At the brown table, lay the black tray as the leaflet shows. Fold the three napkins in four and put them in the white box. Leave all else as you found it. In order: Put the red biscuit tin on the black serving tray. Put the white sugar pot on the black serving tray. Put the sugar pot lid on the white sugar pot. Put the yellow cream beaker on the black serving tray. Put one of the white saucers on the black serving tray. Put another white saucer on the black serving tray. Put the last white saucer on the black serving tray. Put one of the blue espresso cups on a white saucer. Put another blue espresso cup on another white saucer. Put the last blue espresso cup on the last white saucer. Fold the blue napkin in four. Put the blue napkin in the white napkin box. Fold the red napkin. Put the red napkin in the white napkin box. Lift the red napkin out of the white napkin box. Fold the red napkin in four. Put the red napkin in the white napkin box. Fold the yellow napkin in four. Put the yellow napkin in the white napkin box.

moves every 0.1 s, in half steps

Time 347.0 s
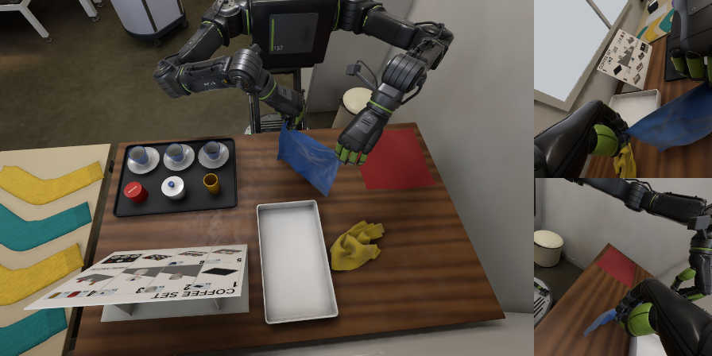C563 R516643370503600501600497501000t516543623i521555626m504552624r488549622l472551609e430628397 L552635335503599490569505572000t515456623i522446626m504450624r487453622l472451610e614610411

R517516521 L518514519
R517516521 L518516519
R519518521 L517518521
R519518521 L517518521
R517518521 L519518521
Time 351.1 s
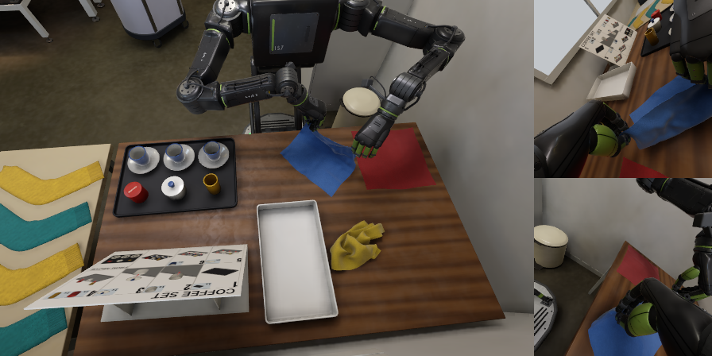C563 R540676395500600500600500501000t516543623i521555626m504552624r488549622l472551609e442643394 L576667360503600491569505572000t515456623i522446626m504450624r487453622l472451610e642626436

R491500488 L486500486506500498500
R488500485501500497500 L484502481507500497500
R487500484 L482504477507500497500
R487502484499500498500 L480504478507500495500
R487504484 L481506479507500495500
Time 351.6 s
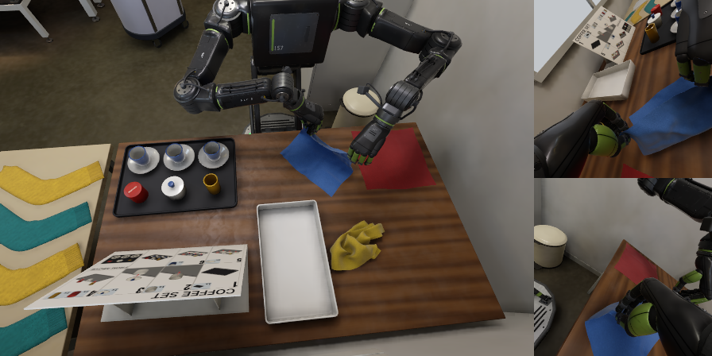C563 R537677391501600501600499501000t516543623i521555626m504552624r488549622l472551609e440644395 L572669354505600498569498572000t515456623i522446626m504450624r487453622l472451610e637626428

R487506484499500498500 L483508479505500496500
R489508483 L483510479505500496500
R489510483 L483510479504500494500e474496472
R487510484499500498500 L484512481504500494500e474496474
R488512485 L484514481504500494500e473500474
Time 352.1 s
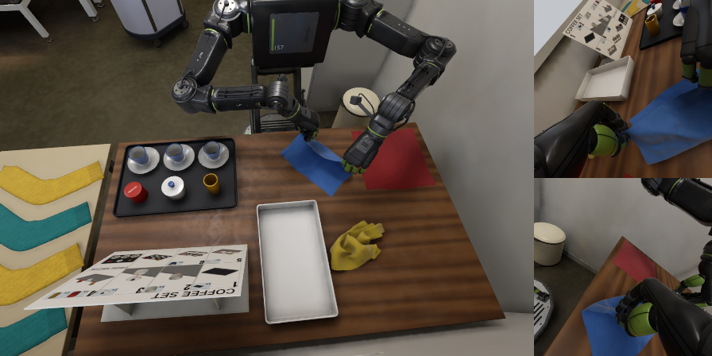C563 R534680385502600500600498501000t516543623i521555626m504552624r488549622l472551609e437645397 L568672348510599503569491572000t515456623i522446626m504450624r487453622l472451610e629625421

R489512487 L482516481505500496500e470504473
R490512487499500498500 L484516481503500497500e472504477
R490514487 L487518484502500495500
R490516487 L487520484504500494500
R491516488 L486520486
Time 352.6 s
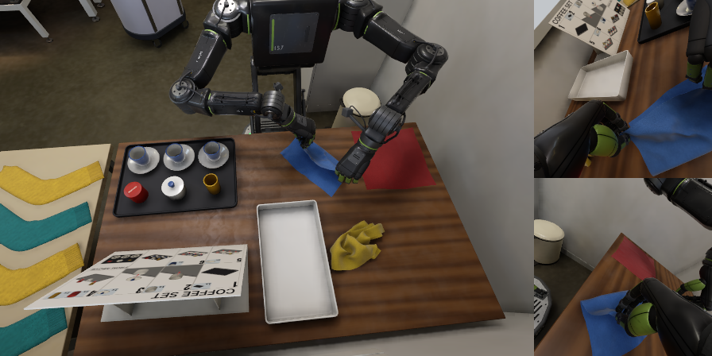C563 R532683382503600500600497501000t516543623i521555626m504552624r488549622l472551609e435648398 L564677343514599507569485571000t515456623i522446626m504450624r487453622l472451610e622626414

R491516488 L486522486503500497500
R492516490499500498500 L489522487503500497500
R492518490 L489524489503500497500
R494518491 L489524489503500497500
R494518491 L491526488
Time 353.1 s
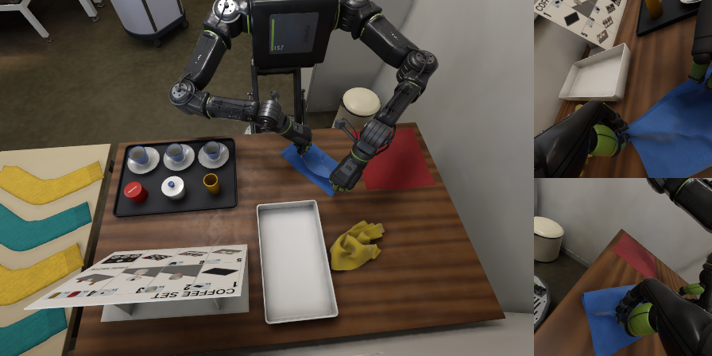C563 R530689378504600500600496501000t516543623i521555626m504552624r488549622l472551609e434650400 L561684339517598511568481570000t515456623i522446626m504450624r487453622l472451610e615629410

R494516491499500498500 L492528490501500497500
R495516493 L493526492
R496514495 L493520494501500497500
R497508497 L497514497
R497502499500500500500 L497508499
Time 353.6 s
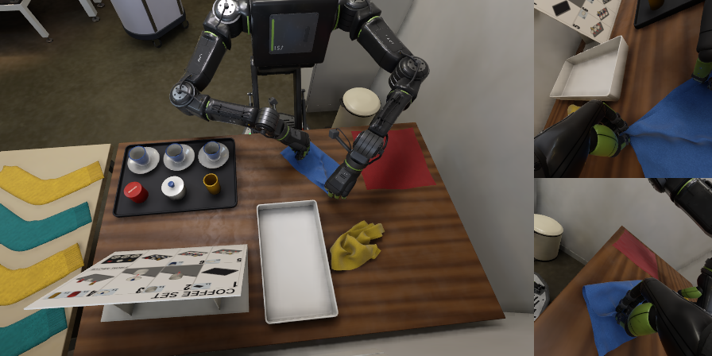C563 R528694376505600500600495501000t516543623i521555626m504552624r488549622l472551609e433653401 L559692336519597513568478570000t515456623i522446626m504450624r487453622l472451610e610633408

hold
hold
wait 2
R501500502
L501498502
R501498504 L503498501
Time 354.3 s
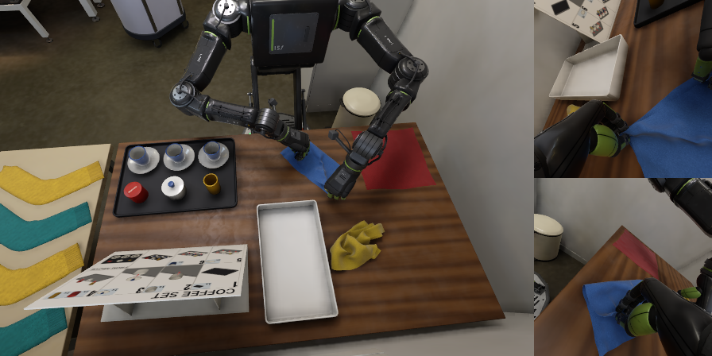C563 R528694376505600500600495501000t516543623i521555626m504552624r488549622l472551609e433653401 L559692336519597512568478570000t515456623i522446626m504450624r487453622l472451610e610633408

hold
hold
R500498500
hold
hold
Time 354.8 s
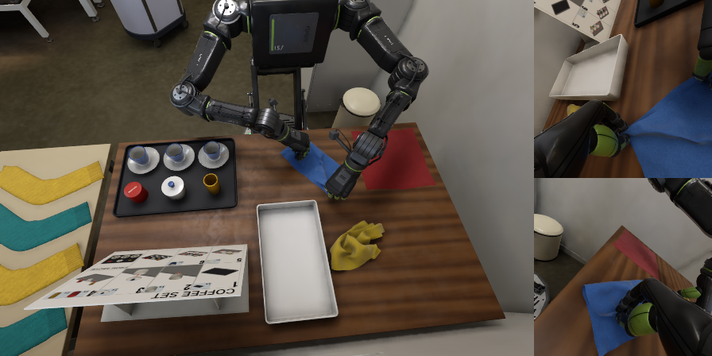C563 R528694376505600500600495501000t516543623i521555626m504552624r488549622l472551609e433653401 L560692336519597512568478570000t515456623i522446626m504450624r487453622l472451610e610633408

L499498503498500501500
R501500502 L500500504497500503500
R501502502 L501500504495500504500
R499504503 L501500502493500505500
L499502503494500507500
